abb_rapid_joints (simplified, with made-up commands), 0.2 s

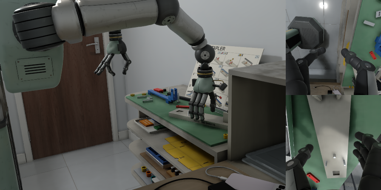R joints 98 3 -128 55 -62 28 -56, 663 -90 830, 0 0 -100, -92 -38 0, 95, tips 0 -57 145, 23 56 147, 0 56 147, -23 56 147. L joints 134 49 -127 129 -71 20 -15, 421 249 978, 0 0 -100, 100 0 0, 35, tips 0 27 145, 23 -101 130, 0 -25 146, -23 -101 130. Torso joints 688. Base. Camera 23 -1014 1203, 36 90 -25, 92 -39 -6
T_ROB_R: MoveAbsJ [98.5,2.9,-128.1,55.1,-62.2,27.9,-56.3], v10, fine, tool0;
T_ROB_R: g_MoveTo 95.2;
T_ROB_R: Set_thumb [0.0,-57.3,145.2];
T_ROB_R: Set_index [23.0,55.5,146.7];
T_ROB_R: Set_middle [0.0,55.5,146.7];
T_ROB_R: Set_ring [-23.0,55.5,146.7];
T_ROB_L: MoveAbsJ [133.9,49.1,-127.0,129.4,-71.2,19.7,-15.3], v10, fine, tool0;
T_ROB_L: g_MoveTo 34.8;
T_ROB_L: Set_thumb [0.0,27.3,144.9];
T_ROB_L: Set_index [23.0,-101.3,130.4];
T_ROB_L: Set_middle [0.0,-25.2,146.2];
T_ROB_L: Set_ring [-23.0,-101.3,130.4];
Set_torso [687.7];
Set_base [0.0,0.0,0.0];

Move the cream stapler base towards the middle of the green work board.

T_ROB_R: MoveAbsJ [96.8,2.0,-128.8,53.4,-61.4,27.3,-56.5], v80, fine, tool0;
T_ROB_R: g_MoveTo 95.9;
T_ROB_R: Set_thumb [0.0,-57.6,145.2];
T_ROB_R: Set_index [23.0,55.5,146.6];
T_ROB_R: Set_middle [0.0,55.5,146.6];
T_ROB_R: Set_ring [-23.0,55.5,146.6];
T_ROB_L: g_MoveTo 35.5;
T_ROB_L: Set_thumb [0.0,27.2,145.0];
T_ROB_L: Set_index [23.0,-103.0,128.8];
T_ROB_L: Set_middle [0.0,-25.6,146.3];
T_ROB_L: Set_ring [-23.0,-103.0,128.8];
